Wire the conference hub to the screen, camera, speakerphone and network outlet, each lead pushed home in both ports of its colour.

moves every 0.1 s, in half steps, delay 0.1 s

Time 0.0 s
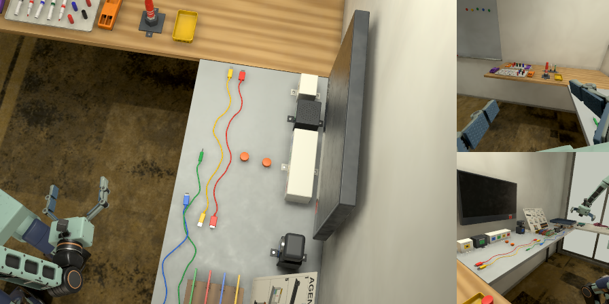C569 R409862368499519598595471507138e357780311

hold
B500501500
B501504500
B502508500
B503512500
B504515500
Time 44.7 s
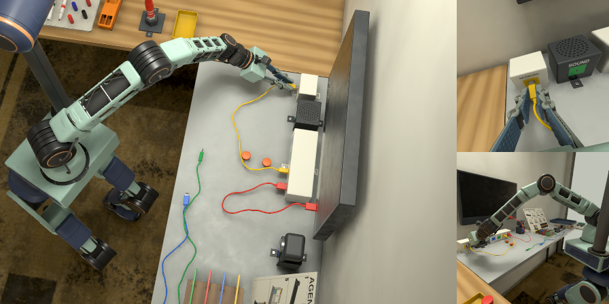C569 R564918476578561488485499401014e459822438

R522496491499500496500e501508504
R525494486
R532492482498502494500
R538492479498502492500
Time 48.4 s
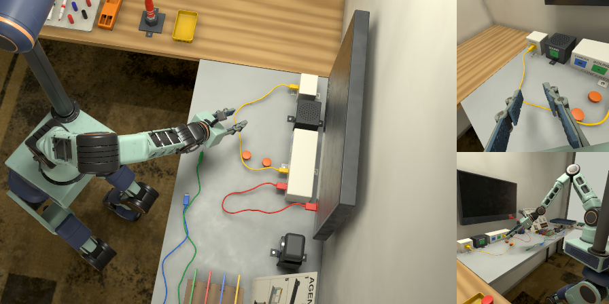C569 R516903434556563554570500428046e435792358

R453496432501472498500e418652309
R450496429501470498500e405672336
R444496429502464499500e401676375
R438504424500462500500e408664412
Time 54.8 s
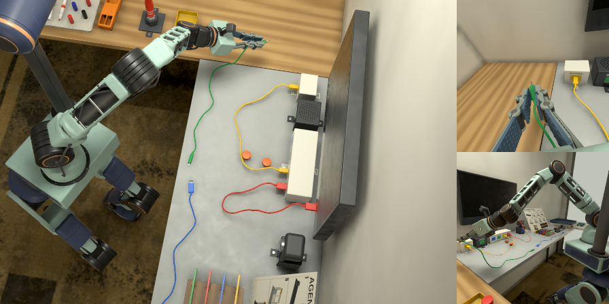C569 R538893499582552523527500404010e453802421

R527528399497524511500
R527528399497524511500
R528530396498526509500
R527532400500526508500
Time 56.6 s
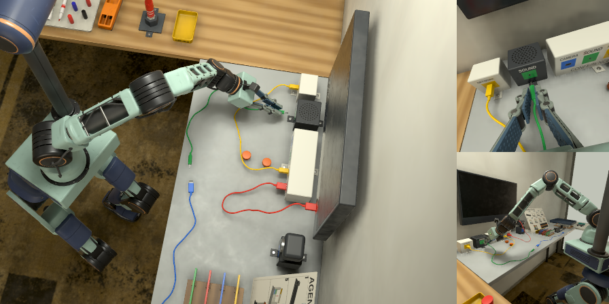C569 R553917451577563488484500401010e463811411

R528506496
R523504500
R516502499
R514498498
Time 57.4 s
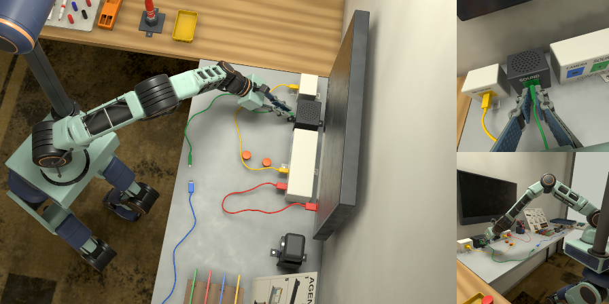C569 R561918450577563488485499401010e465815411

R530492487498500494500
R533490484498502492500
R530490483497504490500
R532490482
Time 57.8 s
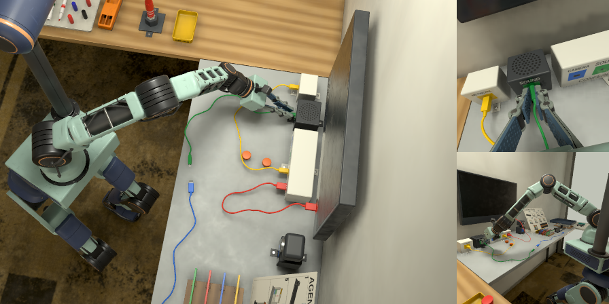C569 R563918450577562488486499401011e466816410

R532490482498502492500
hold
hold
R516494491499502496500
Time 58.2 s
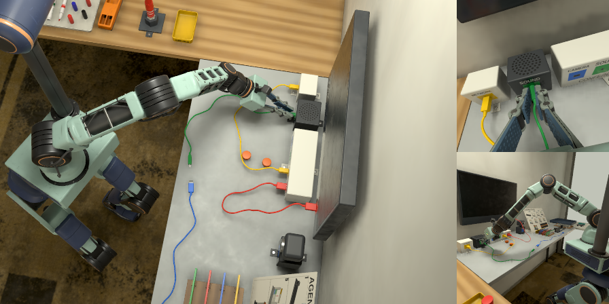C569 R563918450577562488486499401010e466816410

R504498499499500498500
R500500500499500498500
R500500500499500498525
hold
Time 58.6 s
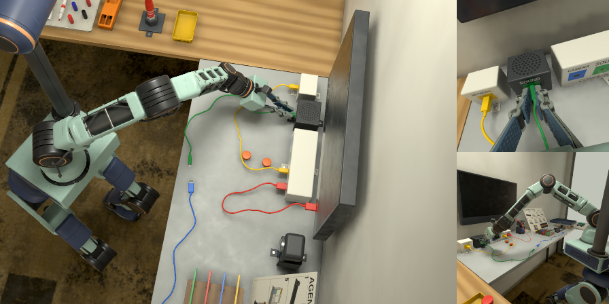C569 R563918450577562488486499401010e466816410

hold
hold
hold
R500500500
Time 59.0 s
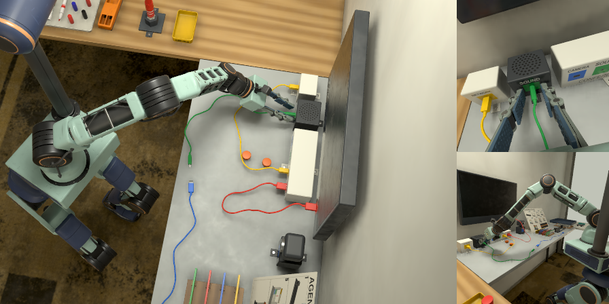C569 R563918450578562488486499401036e466816410

R498498501
R492488500501502502500
R482476501501508502500
R463460500501518502503
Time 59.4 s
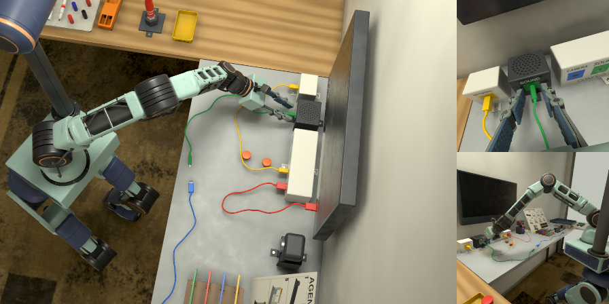C569 R561917450577562487484499401036e465815410

R446450499501528502504
R433450492501536502500
R423458487501538504500
R419472478499538504500
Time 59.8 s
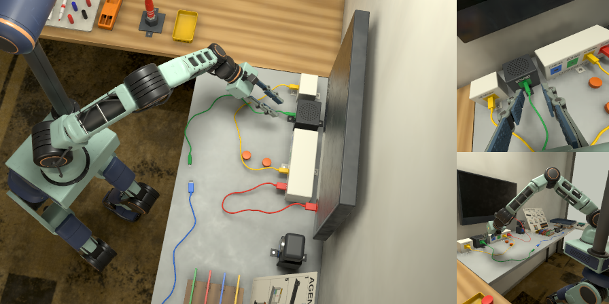C569 R549906449572563472464500407040e459808414

R415482473499540504503
R414492469501540502500
R415496464501540502500
R414500462501540504500
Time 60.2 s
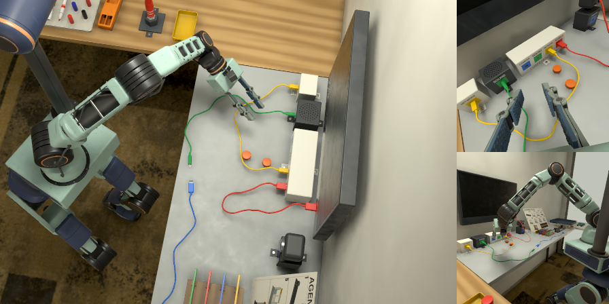C569 R531903443561565454439500421043e455803417

R415502464501538504503
R415502464501538502500
R412500463501540502500
R415500466501540504500
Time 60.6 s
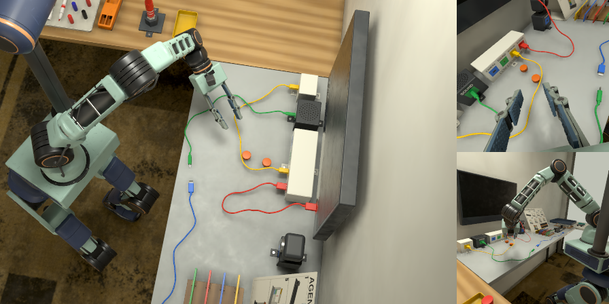C569 R512903435545566440419501441046e452800418

R415502464501540504504
R415504464502540501500
R416508462502540501500
R424522460501538502500
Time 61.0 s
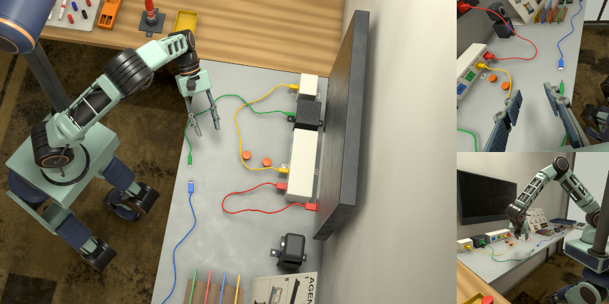C569 R494904428525568431406501466050e449797418

R436538458501538502500
R456548465502534501500
R475550472502528501503
R491540482501516502500
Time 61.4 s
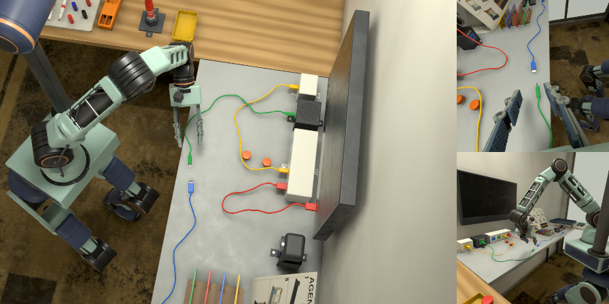C569 R482912420507569428400501491050e451799416

R497526488501508502500
R499512496
R499504498
hold
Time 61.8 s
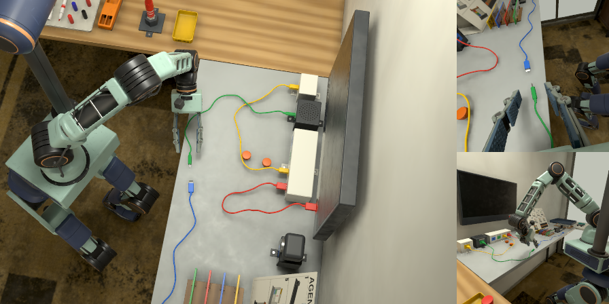C569 R481917418502569428400500497053e454802416

hold
R503514495499500498484
R505530488499500498474
R504540484
R504540486500498500484
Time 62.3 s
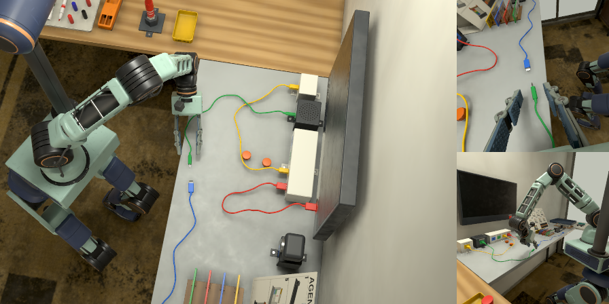C569 R481920416503569428400500497042e456804417

R502532491
R501520496
R499510498
R499506498502500499490
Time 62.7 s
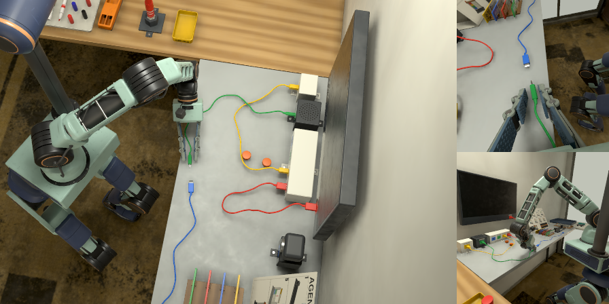C569 R482926414503569428400500496026e458808417

R499506498502500501490
R502506499502500499478
hold
hold
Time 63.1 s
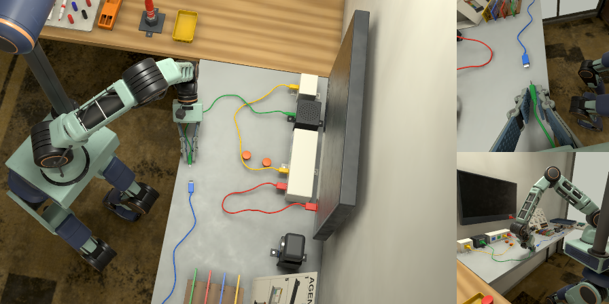C569 R482927414503569428400500496012e458808417

hold
hold
hold
R504490501500496500500
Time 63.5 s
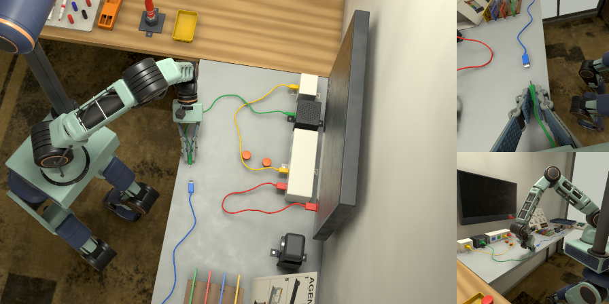C569 R482927414503569428400501496010e458808417

R506472500500492500500
R510450499500482500500
R516440499500472500500e465452479
R527436500500466500500
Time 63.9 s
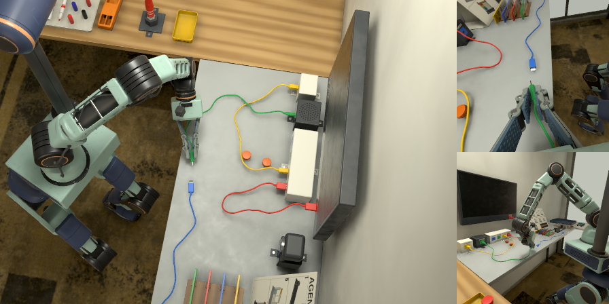C569 R484919414510570429401501486010e455803416

R537438500500464500500
R546446501500464500500
R557456502500464500500
R565470500498464499500
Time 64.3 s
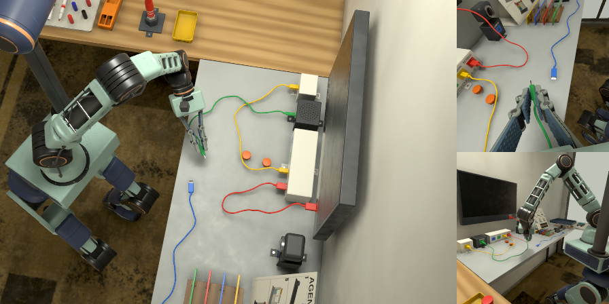C569 R492907414529570435408501460010e446792410

R571480500499462498500
R573490502500462500500
R575496501500462500500
R575500501499462498500
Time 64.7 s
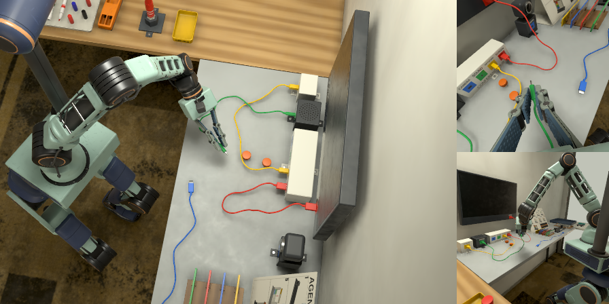C569 R508903414546570444423500436010e442789406

R573500502501462498500
R573502502502464499500
R575508501502462499500
R571516500502462499500
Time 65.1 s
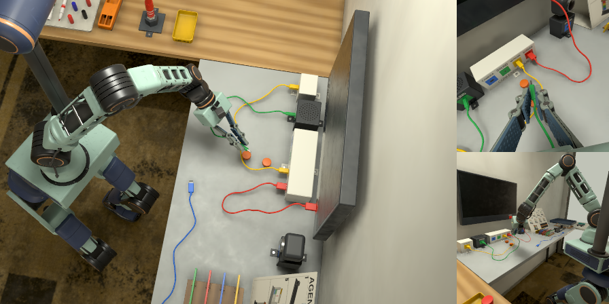C569 R524903415559570459443500418010e443789401

R570522498499462498500
R566532498499464498500
R562538497502464499500
R549538498502468499500
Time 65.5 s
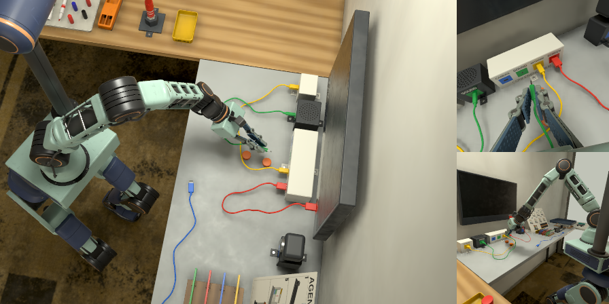C569 R539909414568569477468499405010e447792396

R539536497502474499500
R527530499502484499500
R516520497500492500500
R506510498
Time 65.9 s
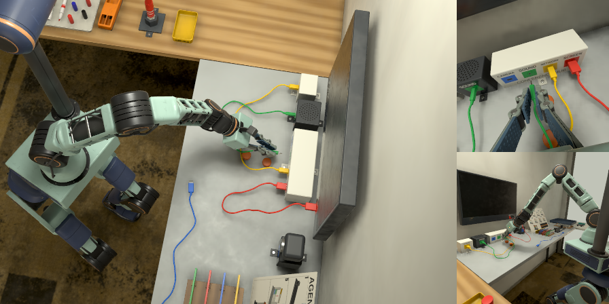C569 R546916414571570489484500401010e453798390

hold
R500500500
hold
R502500499
R508502500
R514506498499500498500
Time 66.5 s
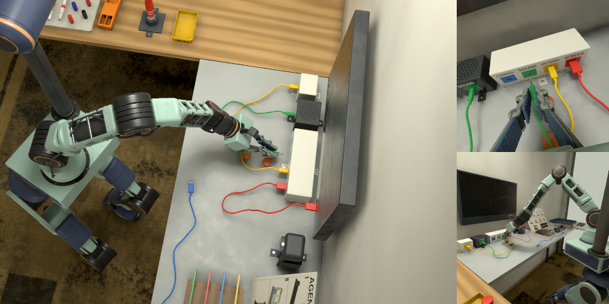C569 R547917414571570489485500401010e454799390

R522508498
R526508497
R524504495
R515502496
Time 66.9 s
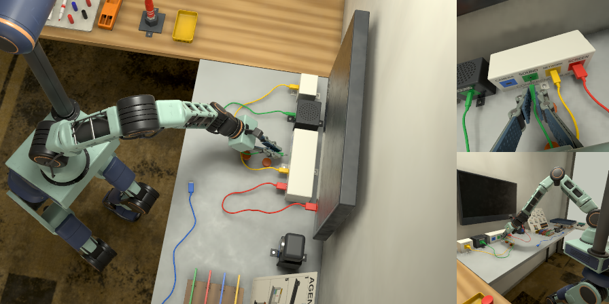C569 R551918413571569489485499401010e456802390

R514500498
R516500497
R518498497499500498500
R517496495499500496500
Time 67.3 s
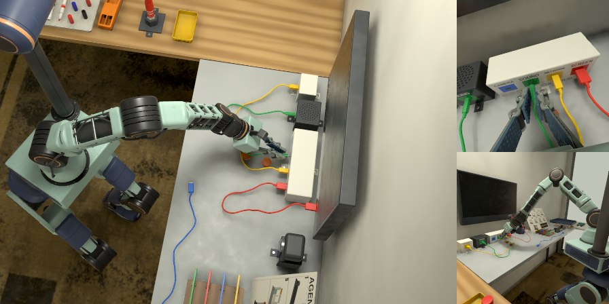C569 R555919413571569489485499401010e458803390

R519494493498500494500
R524492491
R526490490498502492500
R528490488
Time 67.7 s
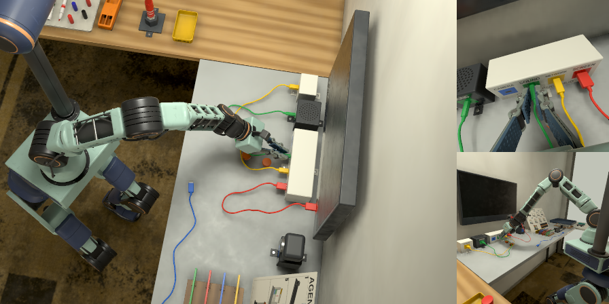C569 R556918412572569489486499401010e458804390

R530488487
hold
hold
R515494494498502494500
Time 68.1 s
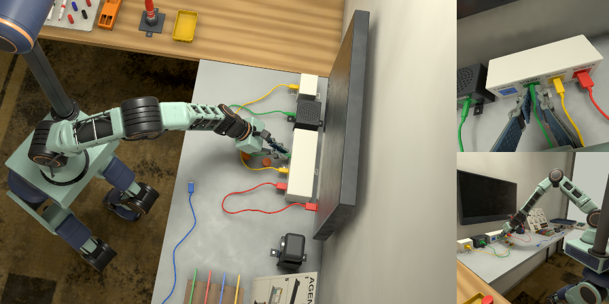C569 R556918412572569489486499401010e458804390

R502498499499500498500
R500498500
R500498500500500500525
hold
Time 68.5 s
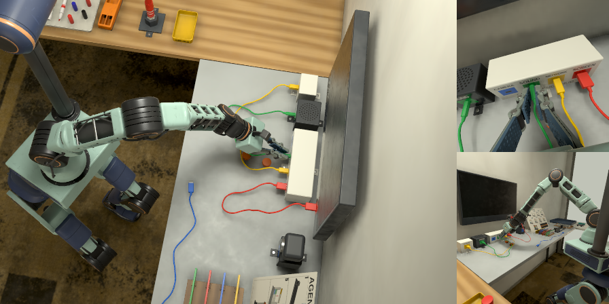C569 R556918412572569489486499401010e458804390

hold
hold
hold
hold
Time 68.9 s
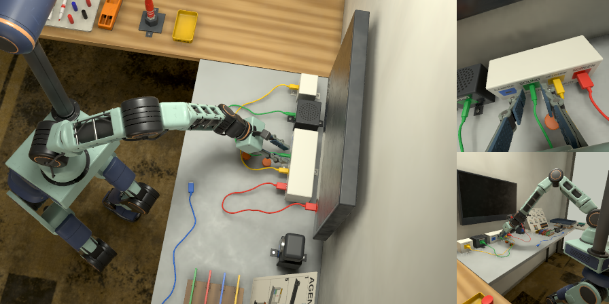C569 R556918412572569489486499401036e458803390

hold
R492492502500498500500
R484480503500494500500
R473464501501484498503
R465456500501472498504
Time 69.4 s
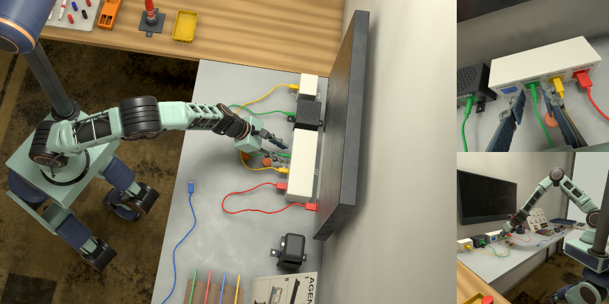C569 R555916413572569490488499401036e456801389

R457456494499466498500
R451460489499464498500
R445468483500464500500
R445476476500464500503
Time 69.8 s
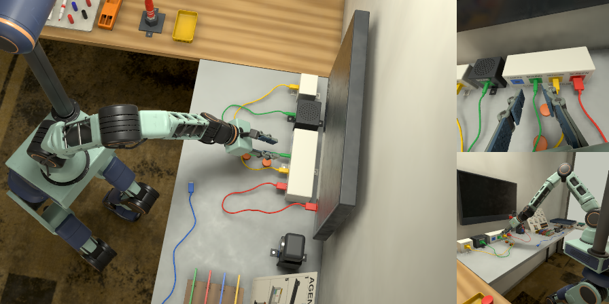C569 R545907412573568507511499401040e445793378

R447484474502464499500
R447490468502464499500
R446494464501464498500
R445498462501464498503
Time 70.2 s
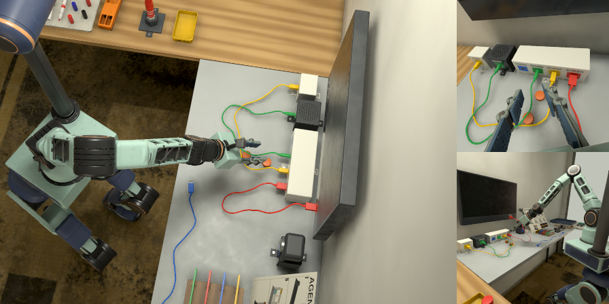C569 R533903406569568526537499407043e433792357

R447500461501464498500
R448500463502464499500
R447498461504464499500
R447498461504464499504
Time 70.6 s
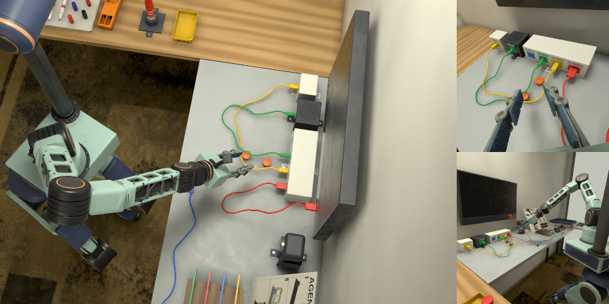C569 R520903398560567544560499420046e419802334

R447500461502464499500
R445502462501464498500
R446502464502464499500
R445502462502464499503
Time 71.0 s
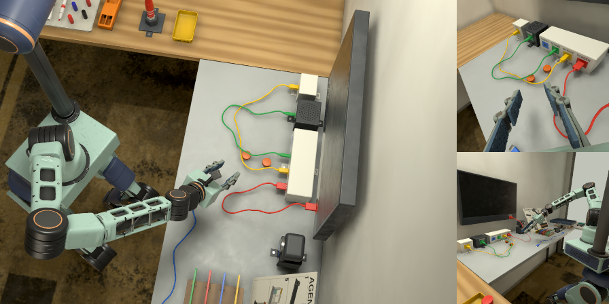C569 R508903390546566559579499439050e405815320

R446502464502464499500e469548472
R444502464500464500500e474544476
R444508466500464500500
R446516472501464502503
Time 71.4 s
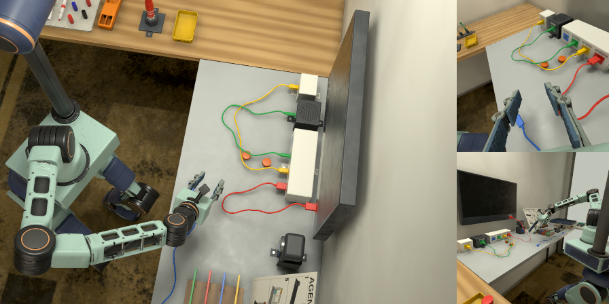C569 R496903382529565570593499463053e397825313

R450530479502464501500
R457542488502464501500
R472546498501470502500
R485544506498476501500
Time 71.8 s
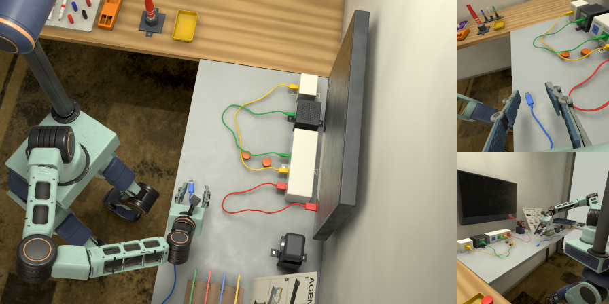C569 R485909376509564576599499488056e398834310

R495534510498484501500e528528496
R498524509e518524497
R502512506500498500500e508508500
hold
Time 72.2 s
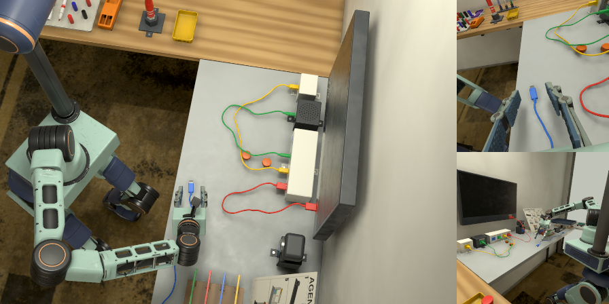C569 R483916378499564577600500501056e403840309

R500500500
hold
R500502500500500500492
R499508504
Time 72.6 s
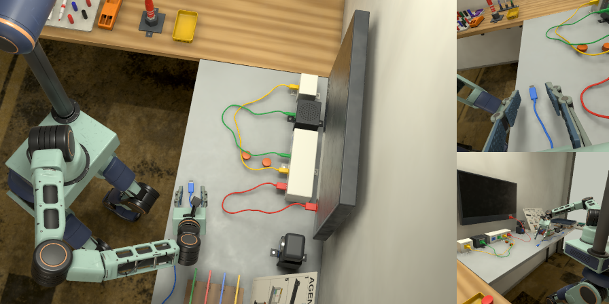C569 R483917378499564577600500501056e404840309

R496518509500500500481
R494528514
R494536516500498500490
R498534515
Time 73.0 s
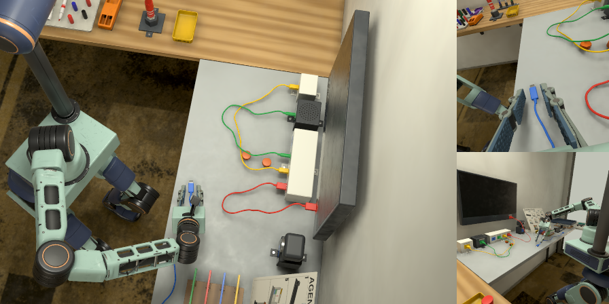C569 R482922380499564577600500502033e405841309

R499530511
R500520506
R499514504
hold
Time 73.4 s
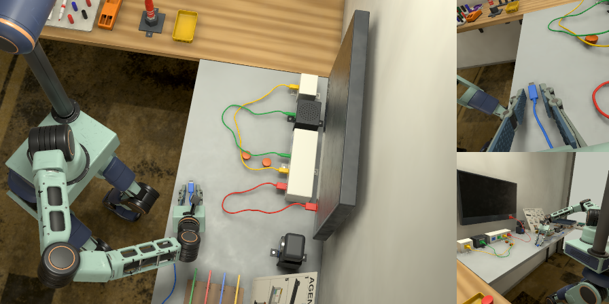C569 R482927383498564577600500502032e407844309

R500506500498500501500
R500506500498500501468
hold
hold
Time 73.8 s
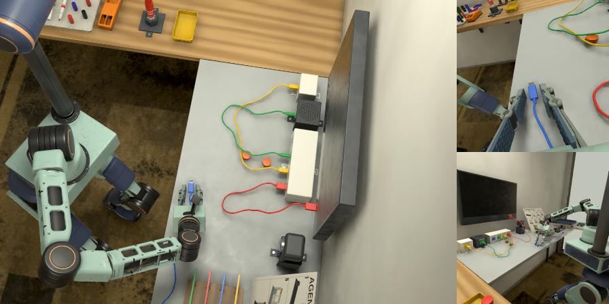C569 R482927383498564577600500503031e407844309

hold
hold
R502504499
hold
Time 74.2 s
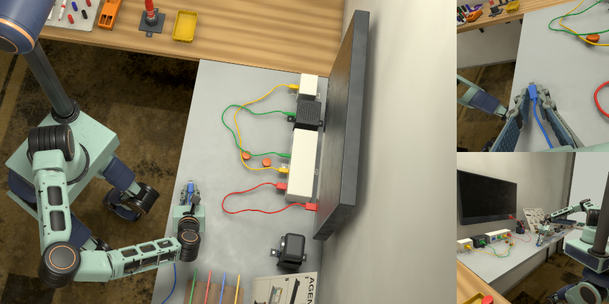C569 R481927383498564577600500503016e407844309

hold
R504490501500502500500e493502498
R507474502500506500500
R507452504500518500500
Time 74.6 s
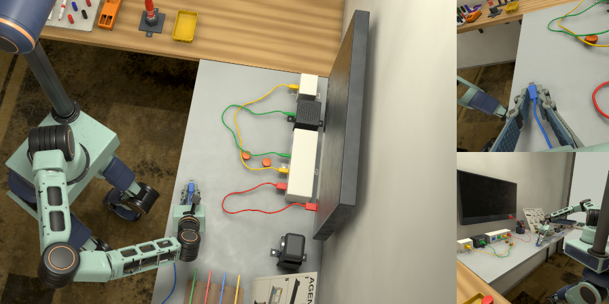C569 R482926383499564577600500501016e407844309

R511440503500528500500
R518436505502534499500
R528436511502536499500e459454510
R538442516502536499500
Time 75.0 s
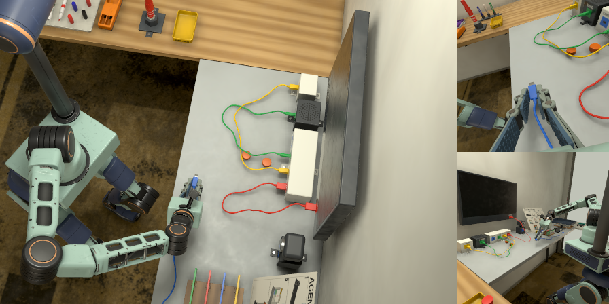C569 R485913384515564575598500480016e399834310

R547452520502536499500
R557466523502536499500
R562476526502536499500
R565488529500536500500
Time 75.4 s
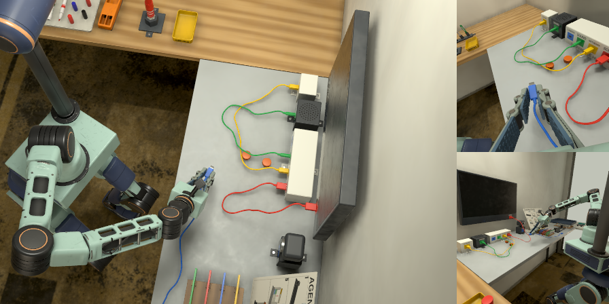C569 R496904389535564568589500454016e396824314

R563496530500536500500
R564500534500536500500
R563500536500536500500
R560500541500536500500
